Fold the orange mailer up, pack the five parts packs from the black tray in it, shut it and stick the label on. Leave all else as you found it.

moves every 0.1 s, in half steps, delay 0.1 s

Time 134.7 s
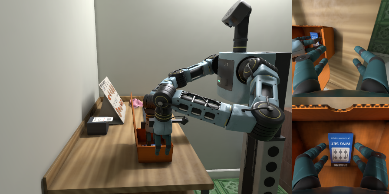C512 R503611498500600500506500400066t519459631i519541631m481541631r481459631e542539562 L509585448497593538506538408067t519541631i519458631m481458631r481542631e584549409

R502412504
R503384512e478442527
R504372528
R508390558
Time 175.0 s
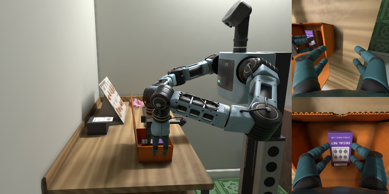C512 R503603498500600500506500400049t519468631i519533631m481533631r481468631e540536564 L505585446495591541504542409067t519541631i519458631m481458631r481542631e581550410

L358510465534502528500
R502506504 L366510472532502528500
L406508506523498523500
L456504539515494517500
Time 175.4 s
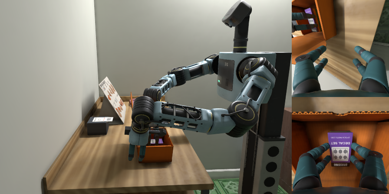C512 R503604498500600500506500400048t519468631i519533631m481532631r481468631e540536564 L483587441486580558496558419067t519542631i519458631m481458631r481542631e567550420

L519502547507482510500
L566498536502472506500
L592500524500460504500
L598502526500456502500
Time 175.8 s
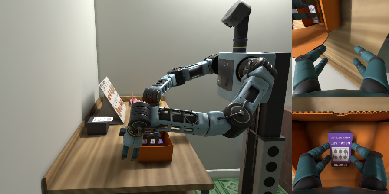C512 R503604498500600500506500400048t519468631i519533631m481532631r481468631e540536564 L480587446476575561497563422066t519542631i519459631m481458631r481542631e570554420

L588504535500452500500i500498500
L579502543502452500500e611490453
L565498550502450500500
L554494557502450500500i500498500
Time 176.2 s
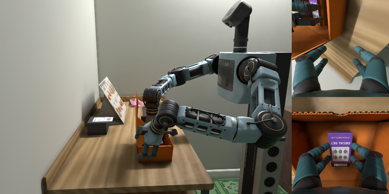C512 R503604498500600500506500400048t519468631i519533631m481532631r481468631e540536564 L494588449461575553517562423066t519542631i519459631m481458631r481542631e590557411

L540490562502452500500
L528486564502452500500i500497500
L516484565502452500500
L504482564502450500500i500497499
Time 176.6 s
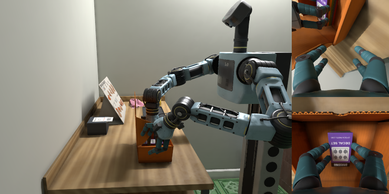C512 R503604498500600500506500400048t519468631i519533631m481532631r481468631e540536564 L500587457448576540537562431066t519542631i519459631m481458631r481542631e599555408

L490484565500450502500
L476484562500450502500
L473486550500464502500i500496500
L480490529500480502500
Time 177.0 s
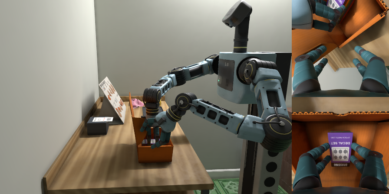C512 R503604498500600500506500400048t519468631i519533631m481532631r481468631e540536564 L500585466440575526554562443066t519542631i519459631m481458631r481542631e596562413

L503498492500506500500i500495500
L525504456500528500500
L533508424500544500500i500496500
L530510406500552500500e562418436
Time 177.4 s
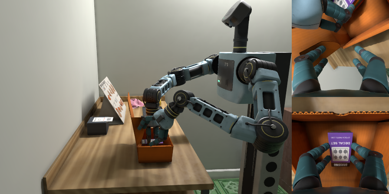C512 R503604498500600500506500400048t519468631i519533631m481532631r481468631e540536564 L499585467439575524555562445068t519542631i519457631m481458631r481542631e595562414

L522510396500554500500
L514508397500552502500i500501501
L507504423500538502500i500503500
hold
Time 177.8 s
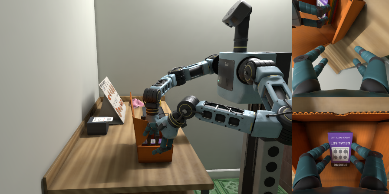C512 R503604498500600500506500400048t519468631i519533631m481532631r481468631e540536564 L503587453448575540538562432070t519542631i519455631m481458631r481542631e603550405

Li500502500
L502500496
hold
hold
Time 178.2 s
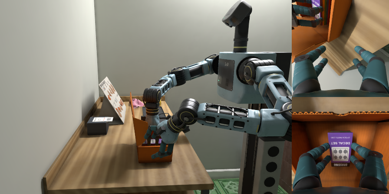C512 R503604498500600500506500400048t519468631i519533631m481532631r481468631e540536564 L503587447451575545531563429068t519542631i519458631m481458631r481542631e604548404

R502502502t500509499i500485497m500485497r500515497 L509496515492510493500t500494500i500506500m500505500r500494500
R502500502t500503499i500495499m500495499r500505499 L518492529483522483500t500488500i500512500m500512500r500488500
R502498502t500499500i500501500m500501500r500499500 L525488541477532477500t500488500i500512500r500488500
R502492504t500497500i500503500m500503500r500497500 L529486544474536474500t500488500i500512500m500512500r500488500
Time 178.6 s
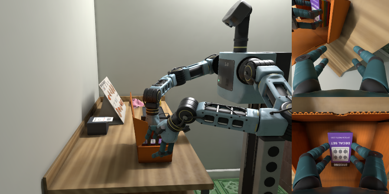C512 R503604498500600500506500400049t519467631i519533631m481533631r481467631e540536564 L504587449455578544530560426058t519537631i519462631m481462631r481538631e602548404

R502472504t500495500i500505500m500505500r500495500 L531486546472536474500t500496500i500508500
R502448506t500491500i500509500m500509500r500491500e491470509 L531488546472538474500t500493499i500511498m500511498r500489498
R503416516496500500500i500507500m500507500 L531488548470538474500t500496500i500504500m500505500r500496500
R500398536492500500500t500496500r500495500 L529492550470536474500t500494499i500508498m500509498r500492498
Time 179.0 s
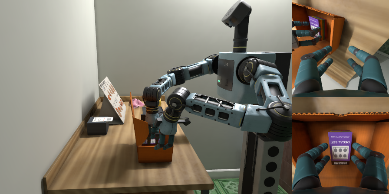C512 R503601498500600500506500400060t519462631i519538631m481538631r481462631e540535565 L509586455475588539522545413036t519526631i519474631m481474631r481526631e593548405

R501412574484500499500i500501500 L527500552466532474500t500485495i500521493m500521492r500479493
R501438612478500497500 L524512557460526476500t500496499i500506499m500506499r500494499
R501466640472500496500e499504678 L518526561455518481500t500503501i500496502m500495502r500505502
R502482654470500496500e520512687 L512542561453512487500t500508503e423518557
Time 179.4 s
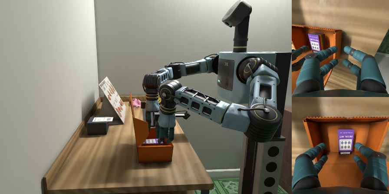C512 R503587506500600493506493400068t519458631i519542631m481542631r481458631e536529579 L513586462493596526510527404010t519514628i519488627m481489627r481511627e581551411

R502490658468500496500e541514684 L507560550459506492500e441512546
R504492656468500496500e559516673 L504576534470502496500e464512534
R504494656468500496500e574518660 L503586518482500499500
R503494648470500496500e581510641 L505588510
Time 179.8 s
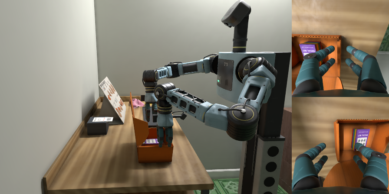C512 R503585529501597477506477403068t519458631i519542631m481542631r481458631e541531608 L515594470500600504506504400027t519522631i519478631m481478631r481522631e572554418

R503498610478500497500 L504566504
R502498566
hold
hold
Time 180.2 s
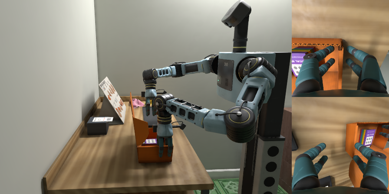C512 R503584547502593464506463407068t519458631i519542631m481542631r481458631e551533626 L515605471500600500507500400028t519522631i519478631m481478631r481523631e572557420

hold
R502500502
hold
hold
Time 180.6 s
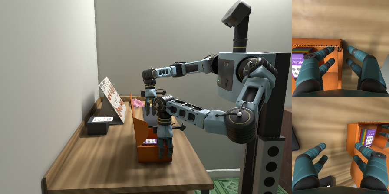C512 R503584548502593463506463407068t519458631i519542631m481542631r481458631e552533627 L515606471500600500507500400028t519522631i519478631m481478631r481523631e572557420

hold
L500498500
hold
hold
hold
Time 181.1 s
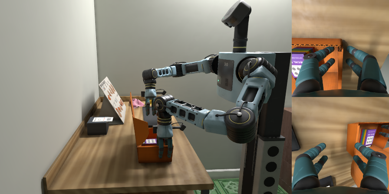C512 R503584548502593463506463407068t519458631i519542631m481542631r481458631e552533627 L515606471500600500507500400028t519522631i519478631m481478631r481523631e572557420

Lt500495500i500505500m500505500r500495500
hold
Lt500495500i500505500m500505500r500495500
Lt500495500i500505500m500505500r500495500
Lt500495500i500505500m500505500r500495500
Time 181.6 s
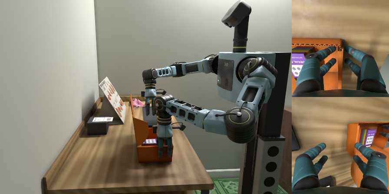C512 R503584548502593463506463407068t519458631i519542631m481542631r481458631e552533627 L515606471500600500507500400019t519518631i519482631m481482631r481518631e572557420

Lt500495500i500505500m500505500r500495500
Lt500495500i500505500m500505500r500495500
Lt500495500i500505500m500505500r500495500
Lt500499500i500503500m500503500r500495500
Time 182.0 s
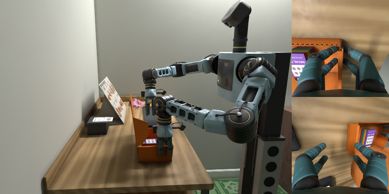C512 R503584548502593463506463407068t519458631i519542631m481542631r481458631e552533627 L515606471500600500507500400009t519512631i519487631m481487631r481513631e572557420

Lt500499499i500502499m500502499r500499499
Lt500490495i500515493m500515493r500486493
Lt500481490i500527484m500528484r500474485
R494500500496500500500 Lt500475486i500535476m500536476r500466477
R458504507488500499500
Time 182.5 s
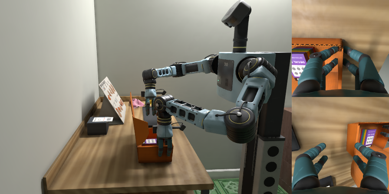C512 R503584548502593463506463407068t519458631i519542631m481542631r481458631e552533627 L515606471500600500507500400004t519510630i519490631m481490631r481510630e572557420

R417508511478500497500 Lt500477487
R381512517468500498500
R363514519464500498500
R357516517462500500500 L502502500
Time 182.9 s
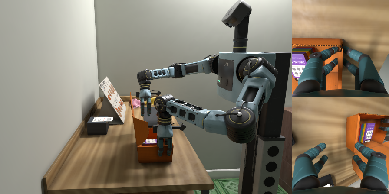C512 R493585550504589455505455411068t519458631i519542631m481542631r481458631e550535624 L515606471500600500507500400003t519509630i519490630m481490631r481509630e572557420

R366514510464502500500 L502504500
R417512483472504502500
R475506459482510503500
R538504460492520502500e525514547
